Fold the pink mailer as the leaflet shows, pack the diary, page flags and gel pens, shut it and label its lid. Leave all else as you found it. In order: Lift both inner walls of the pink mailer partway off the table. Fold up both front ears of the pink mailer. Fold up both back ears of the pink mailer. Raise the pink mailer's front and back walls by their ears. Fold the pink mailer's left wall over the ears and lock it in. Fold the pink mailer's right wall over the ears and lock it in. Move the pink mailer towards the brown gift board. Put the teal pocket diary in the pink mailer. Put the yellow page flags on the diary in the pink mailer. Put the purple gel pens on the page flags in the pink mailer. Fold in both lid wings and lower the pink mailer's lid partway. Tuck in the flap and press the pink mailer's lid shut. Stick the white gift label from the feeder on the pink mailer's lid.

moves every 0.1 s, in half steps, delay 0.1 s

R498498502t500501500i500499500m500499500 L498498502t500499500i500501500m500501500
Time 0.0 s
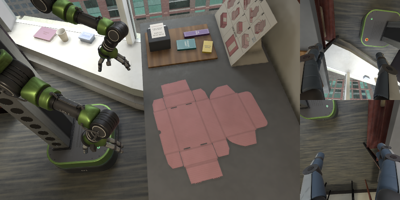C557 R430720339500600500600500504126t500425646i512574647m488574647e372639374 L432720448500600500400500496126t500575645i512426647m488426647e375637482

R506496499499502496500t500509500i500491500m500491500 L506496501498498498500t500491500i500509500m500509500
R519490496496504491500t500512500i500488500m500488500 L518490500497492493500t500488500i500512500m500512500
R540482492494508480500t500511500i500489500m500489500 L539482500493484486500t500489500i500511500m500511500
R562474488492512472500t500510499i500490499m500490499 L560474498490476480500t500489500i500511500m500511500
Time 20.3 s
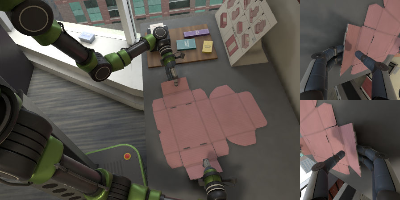C557 R532734320495583556508556418024t500479645i512520646m488520647e452688292 L507734431519583447528444422024t500521645i512480647m488480646e423688423

R489458541486494499500 L507458457513506505500
R487466552468490495500 L509466447529510510500
R486476558460488494500 L510476443538512512500m500501500
R485488562460486494500 L511488437539514510500m500502500
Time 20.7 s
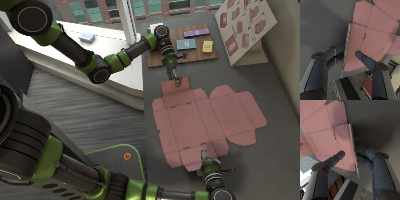C557 R530729327494589545512546412024t500479645i512520646m488521647e450689295 L509729424513589456526454415025t500521645i512480647m488479647e422689419

R483498564464486495500 L510498433535512509500
R483506560476488497500i500499500m500498499 L509508437525512505500i500501500
R486510548486492497500m500497499 L506510450514508503500m500503500
R496502511498498500500 L501502488502502500500
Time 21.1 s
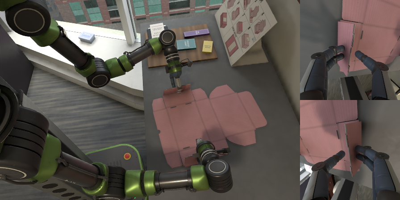C557 R528729336494595530520530407025t500479645i512521647m488521647e449689299 L511730414507595471522470407025t500521645i512479647m488479647e423689415

R503494476506504499500 L493494525494496499500
R509504455514510501500i500498500 L490506547486490497500m500504499
R510526453516512501500m500497499 L490526547485488495500i500502500
R507546467514512503500 L493546533485488495500i500501500
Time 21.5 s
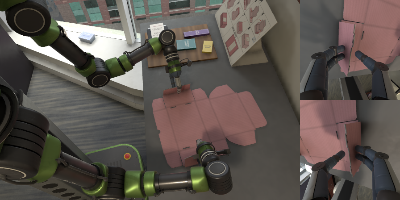C557 R529730332494594535516535408023t500479645i512520647m488520646e449689297 L510731419509594466525465410023t500521645i512480647m488481647e422689417

R503554484510508502500 L495552515
R498544500m500498500 L498544500i500499500
R496530507i500501500 L500530492
R496516507 L500516490500498500500m500501500
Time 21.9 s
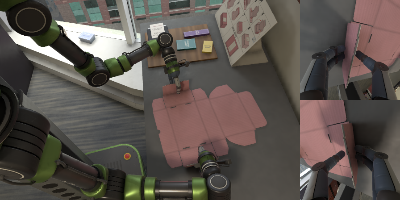C557 R530738331495592539513539409023t500479645i512520647m488520646e448690297 L510738420512592463527461412024t500521645i512480647m488480647e421689417

Rm500498500
hold
Rm500498500
Lm500503499
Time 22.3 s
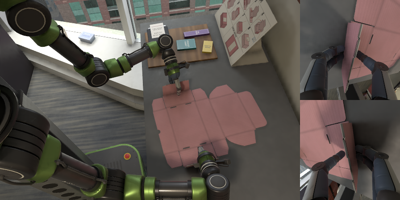C557 R529739331495592539513539409024t500479645i512520647m488521646e448690297 L510739420512592463528461412025t500521645i512480647m488479647e421689417

Rm500497500 Li500501500
R497494505496500499500 L499494494504502501500
R494484511492498498500 L500484492510504502500
R492470519484496497500i500499500 L501470484518508504500m500504499
